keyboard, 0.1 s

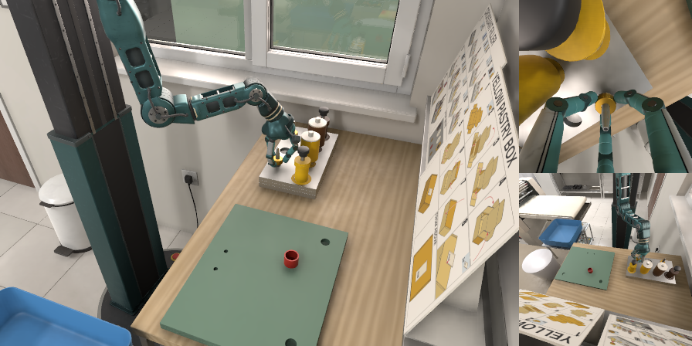R 52 741 1028, 0 100 0, -100 0 -2, 31, tips 0 -23 153, 21 12 153, -21 12 153. Base. Camera 810, 0 61 79, 100 1 0

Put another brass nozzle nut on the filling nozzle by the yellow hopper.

> a1 e8 x16 thumb 0 5 -1 middle 4 -2 -1
